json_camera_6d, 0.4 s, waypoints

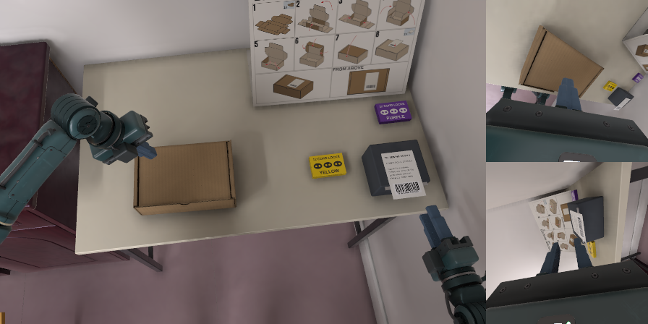R 389 112 813, -15 -81 56, 3 56 83, 28. L -200 -20 834, 37 27 89, 84 -50 -20, 0. Base. Camera 1709, -1 -38 -92
{"right": {"position": [0.389, 0.112, 0.813], "rotation": [0.989, -0.137, 0.061, 0.027, 0.564, 0.825], "gripper": 0.028}, "left": {"position": [-0.200, -0.020, 0.834], "rotation": [-0.391, -0.823, 0.412, 0.840, -0.502, -0.204], "gripper": 0.000}, "base": [0.000, 0.000, 0.000]}

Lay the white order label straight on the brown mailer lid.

{"right": {"position": [0.397, 0.114, 0.814], "rotation": [0.993, -0.114, 0.038, 0.032, 0.558, 0.829], "gripper": 0.028}, "left": {"position": [-0.200, -0.020, 0.834], "rotation": [-0.391, -0.823, 0.412, 0.841, -0.502, -0.204], "gripper": 0.000}, "base": [0.000, 0.000, 0.000]}
